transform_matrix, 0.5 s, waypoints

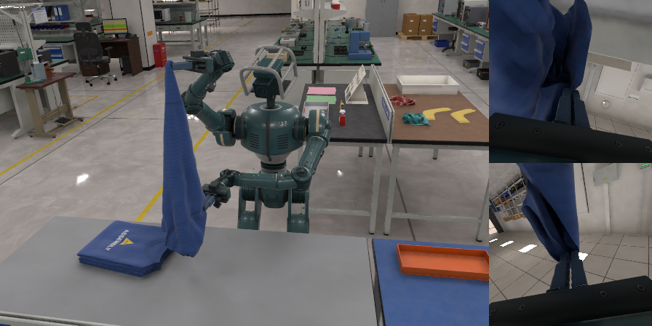R 597 -236 1619, 79 -61 8, 61 79 1, 5. L 593 -181 1103, 97 -21 -8, 22 98 1, 2. Base. Camera 1876 243 1875, -89 -18 -41, -18 98 -4
right matrix: 0.067 0.609 0.790 0.597 -0.042 0.793 -0.608 -0.236 -0.997 0.007 0.079 1.619; gripper: 0.005
left matrix: -0.080 0.216 0.973 0.593 0.028 0.976 -0.214 -0.181 -0.996 0.010 -0.084 1.103; gripper: 0.002
base: 0.000 0.000 0.000

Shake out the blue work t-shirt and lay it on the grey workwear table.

right matrix: 0.054 0.512 0.857 0.594 -0.028 0.859 -0.512 -0.280 -0.998 0.004 0.061 1.620; gripper: 0.007
left matrix: -0.023 0.287 0.958 0.588 0.171 0.945 -0.279 -0.132 -0.985 0.158 -0.071 1.151; gripper: 0.000
